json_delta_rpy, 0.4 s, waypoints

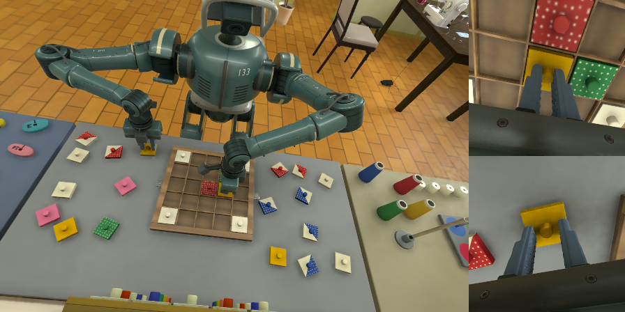R 299 -236 27, 0 -1 -100, -12 99 -1, 28. L 426 62 35, 0 0 -100, -100 0 0, 13. Base. Camera 766 7 704, -58 9 -81, -7 98 16

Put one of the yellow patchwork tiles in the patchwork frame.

{"right": {"position": {"x": 0.4, "y": 0.0, "z": -2.8}, "rotation": {"roll": 0.0, "pitch": -0.1, "yaw": 0.0}}, "left": {"position": {"x": -0.1, "y": 0.0, "z": -2.5}, "grip": 0.00}, "base": {"forward": -0.1, "left": 0.0, "turn_left": 0.0}}
